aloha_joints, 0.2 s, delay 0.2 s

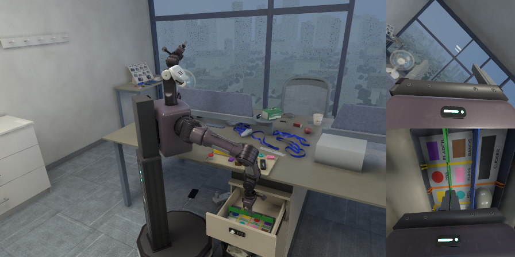R joints 69 48 -123 87 -41 -13 2, 397 -300 74, 2 -3 -100, -81 -59 0, 2. L joints 78 57 0 133 -2 -108 56, 295 441 999, 56 77 30, 46 -60 65, 110. Torso joints 596. Base. Camera -390 -1376 1179, 35 86 -38, 92 -40 -5
[1.353, 1.002, -0.007, 2.322, -0.030, -1.890, 0.983, 1.00, 1.209, 0.846, -2.139, 1.518, -0.716, -0.233, 0.030, 0.02, 0.596, 0.000, 0.000, 0.000]

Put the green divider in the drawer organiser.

[1.353, 1.002, -0.006, 2.322, -0.030, -1.890, 0.982, 1.00, 1.179, 0.823, -2.138, 1.488, -0.695, -0.235, 0.027, 0.00, 0.596, 0.000, 0.000, 0.000]
